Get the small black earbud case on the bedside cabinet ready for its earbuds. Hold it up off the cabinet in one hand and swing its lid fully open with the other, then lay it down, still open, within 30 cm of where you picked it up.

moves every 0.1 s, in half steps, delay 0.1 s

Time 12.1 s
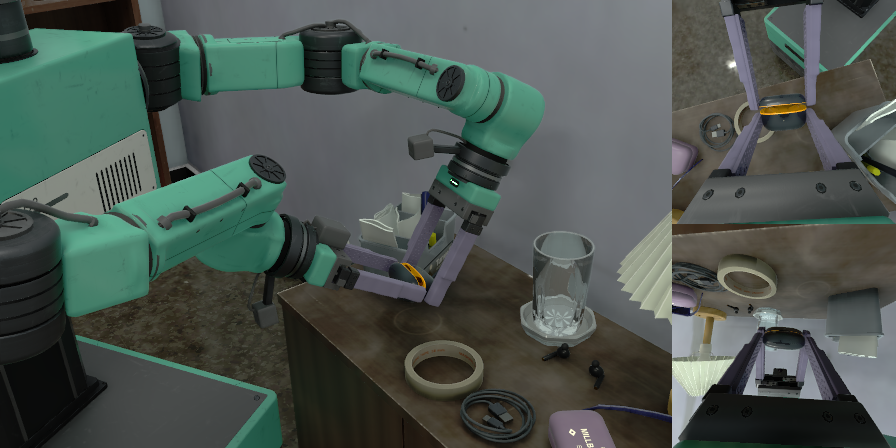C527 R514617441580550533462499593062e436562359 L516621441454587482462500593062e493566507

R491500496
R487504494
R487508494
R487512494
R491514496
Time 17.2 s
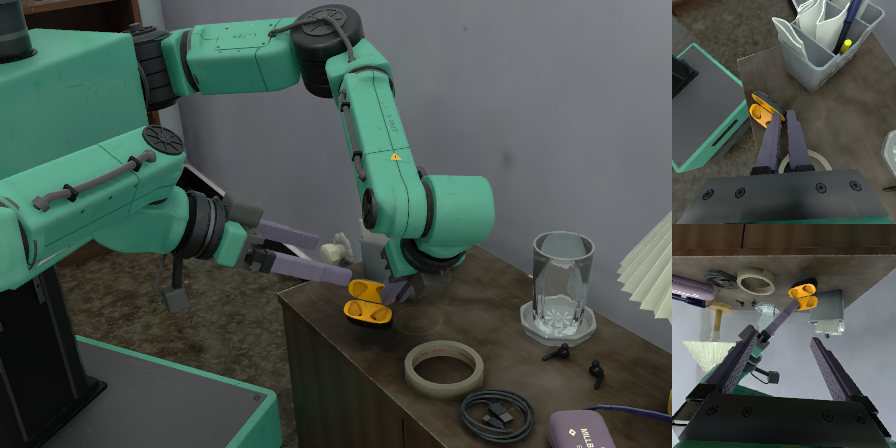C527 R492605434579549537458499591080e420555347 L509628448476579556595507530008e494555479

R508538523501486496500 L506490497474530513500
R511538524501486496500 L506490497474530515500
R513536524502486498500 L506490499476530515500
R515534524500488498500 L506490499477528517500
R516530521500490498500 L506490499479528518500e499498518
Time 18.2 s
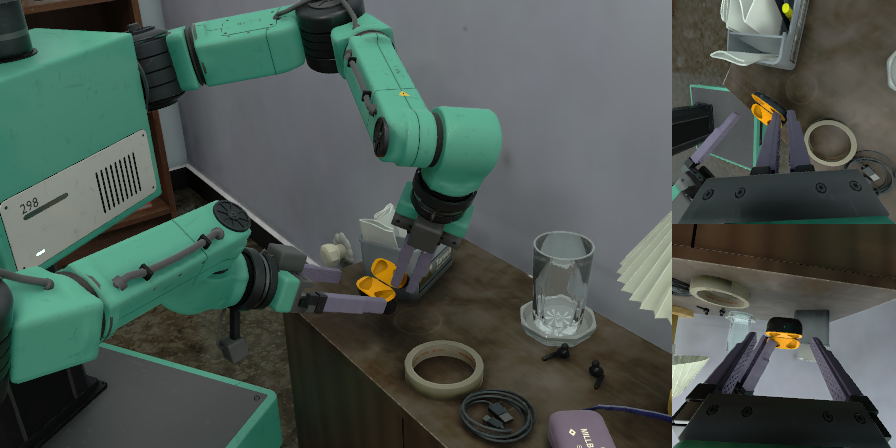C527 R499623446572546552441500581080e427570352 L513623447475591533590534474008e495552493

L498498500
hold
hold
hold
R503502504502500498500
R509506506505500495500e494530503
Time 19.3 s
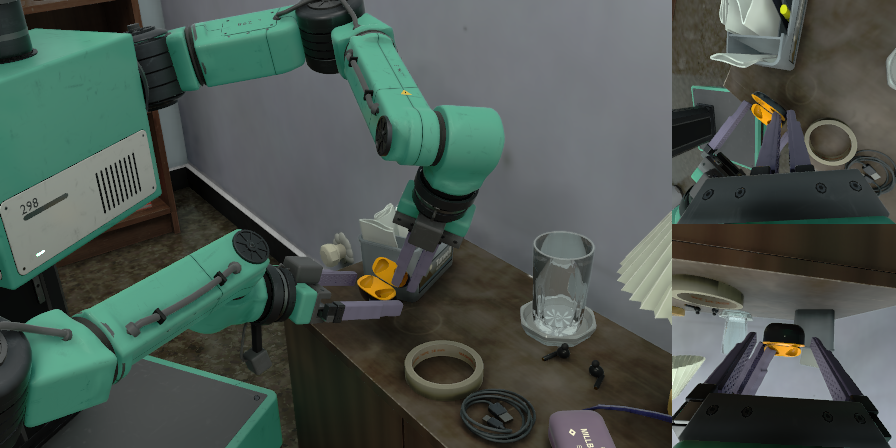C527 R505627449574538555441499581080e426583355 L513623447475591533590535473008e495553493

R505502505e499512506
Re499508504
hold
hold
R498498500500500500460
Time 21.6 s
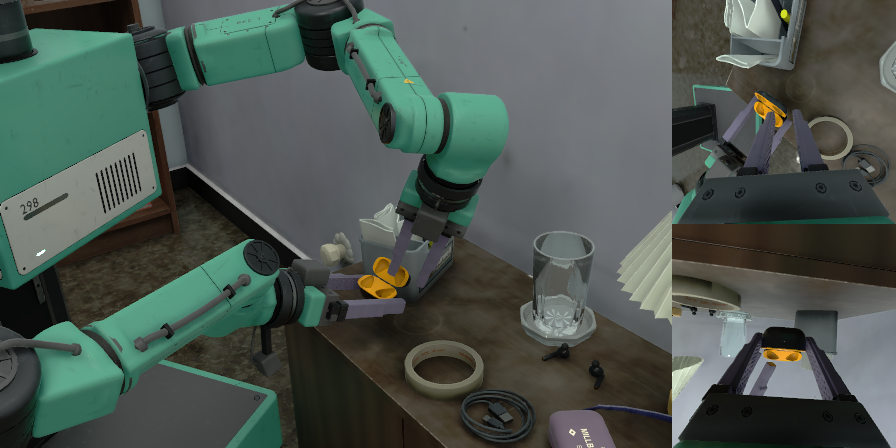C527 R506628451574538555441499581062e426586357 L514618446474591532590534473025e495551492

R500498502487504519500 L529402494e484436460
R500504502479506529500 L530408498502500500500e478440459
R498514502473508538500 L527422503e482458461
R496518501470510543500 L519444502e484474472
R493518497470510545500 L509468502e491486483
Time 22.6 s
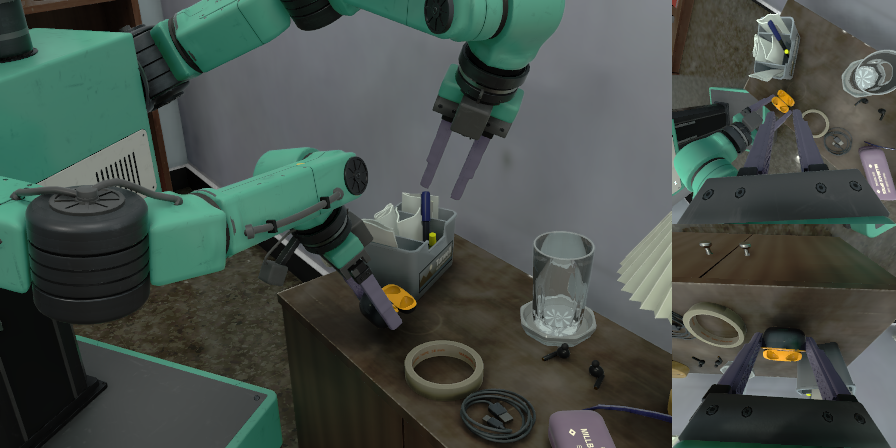C527 R505635450536591519453500588062e447566378 L524590445474591532590535473025e489535481

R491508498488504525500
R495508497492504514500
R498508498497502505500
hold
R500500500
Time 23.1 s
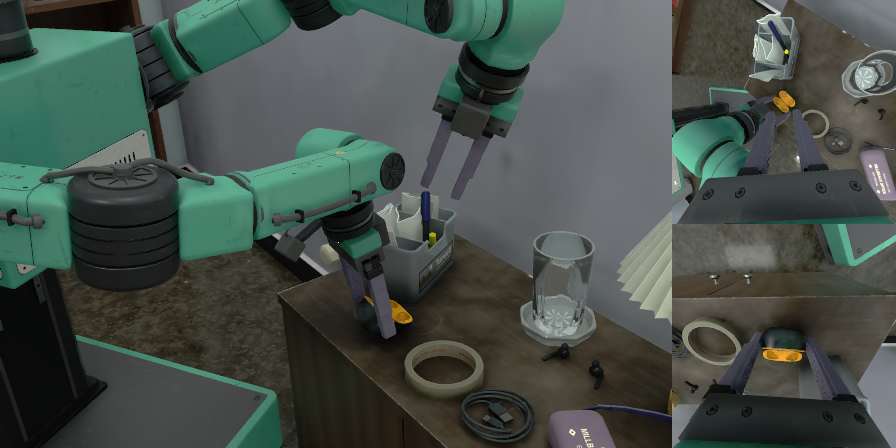C527 R504638449517598508457500590062e450567388 L524590445474591532590535473025e489535481

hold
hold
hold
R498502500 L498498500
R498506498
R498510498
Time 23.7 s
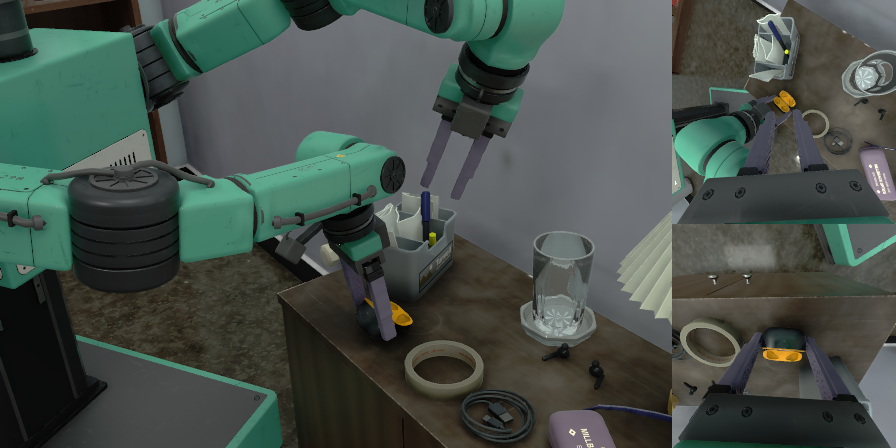C527 R504639450517598508457500590062e450567388 L524590445474591532590535473025e489535481

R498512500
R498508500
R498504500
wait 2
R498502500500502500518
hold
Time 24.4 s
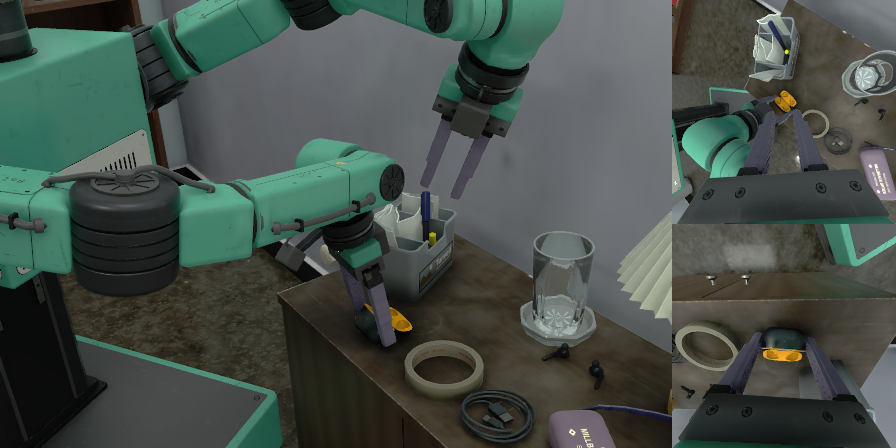C527 R504640450518598508457500590062e450569388 L524590445474591532590535473025e489535481

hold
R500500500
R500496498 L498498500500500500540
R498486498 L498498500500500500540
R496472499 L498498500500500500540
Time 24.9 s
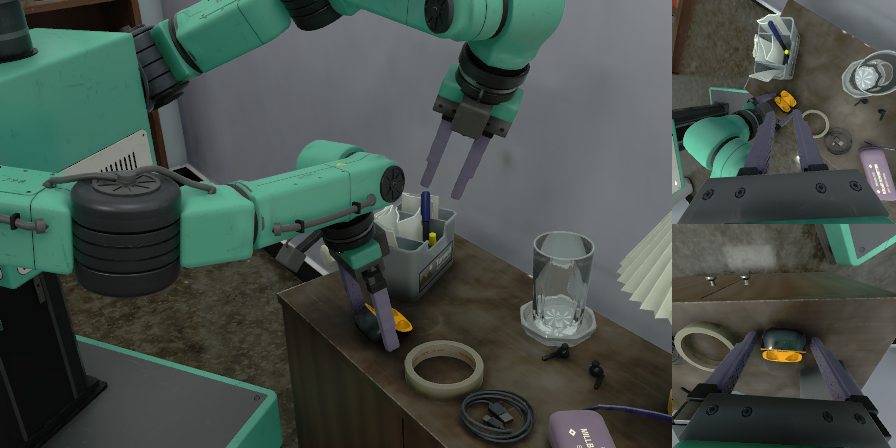C527 R504641450518598508457500590080e450569388 L524590445474591532590535473025e489535481

R494448499 L498498500500500500527
R493424497
R493416497
R493420497
R495434497
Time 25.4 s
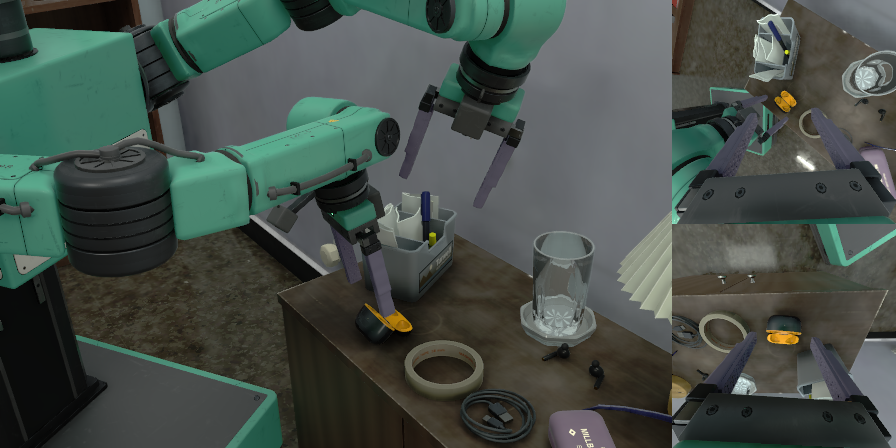C527 R502625449518598508457500590080e450561386 L524590445474591532590535473080e490535481

R498450498
R498468498
R498484498
hold
hold
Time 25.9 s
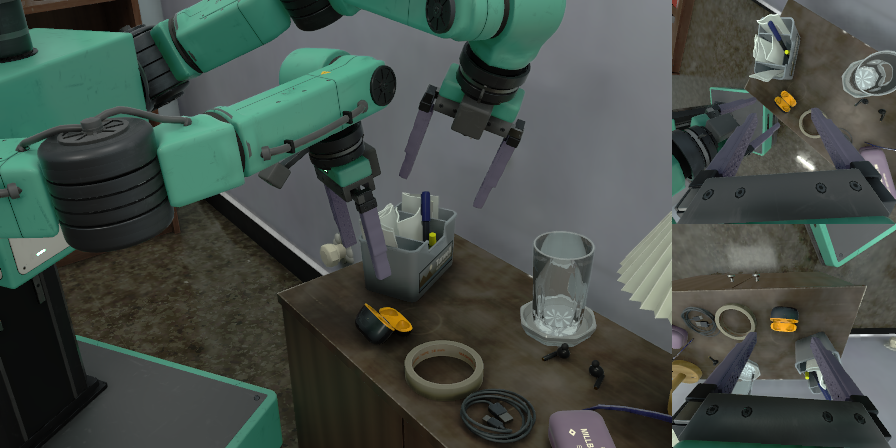C527 R502614449518598508457500590080e450556385 L524590445474591532590535473080e490535481

hold
hold
hold
hold
R498498500
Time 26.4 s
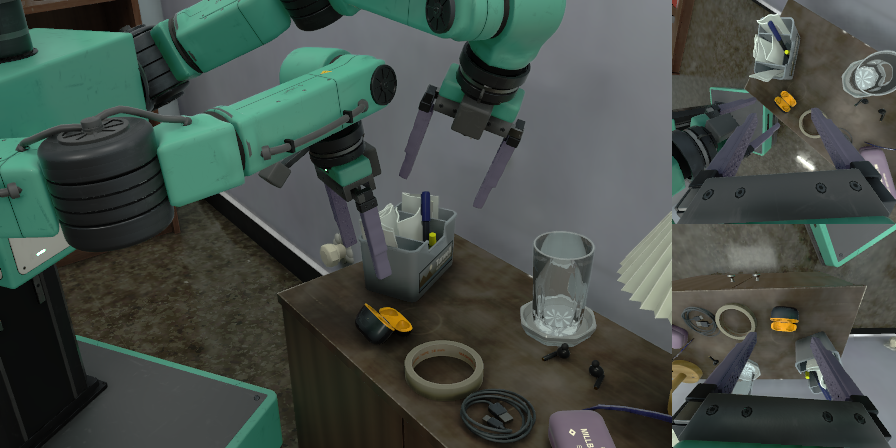C527 R502614449518598508457500590080e450556385 L524590445474591532590535473080e490535481

hold
hold
hold
hold
hold
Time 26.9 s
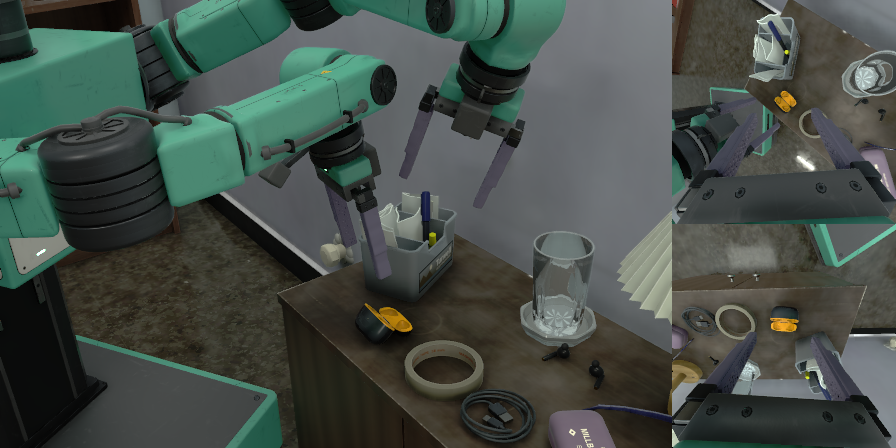C527 R502614449518598508457500590080e450556385 L524590445474591532590535473080e490535481

done
